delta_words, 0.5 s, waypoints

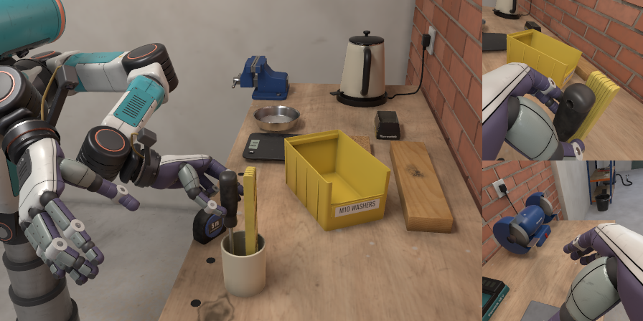R -158 317 456, 76 64 -10, -13 0 -99, 93, tips 15 -10 122, 21 103 119, 4 105 123, -13 105 119, -28 102 98. L -36 435 702, 72 59 -38, -46 0 -89, 44, tips 15 -17 122, 23 -78 123, 6 -74 123, -9 -31 78, -18 -32 71. Camera 616, -2 46 89, 100 3 0

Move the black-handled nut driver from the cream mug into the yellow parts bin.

R left 2 tipaway 0 L right 0 tipaway 0 close 15t500494500i500511500m500510500r500500499l501499500
